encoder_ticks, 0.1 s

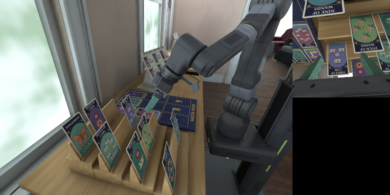R joints -50 15 92 -27 58 65, 466 267 193, 47 -2 -88, 5 100 0, 87. Torso joints 289. Base. Camera 375 724 467, 21 -85 -48, -97 -24 0
1475,2219,3100,1744,2702,2782,87,289,0,0,2048

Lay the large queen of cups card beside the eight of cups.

1392,2241,3121,1605,2671,2947,87,289,0,0,2048
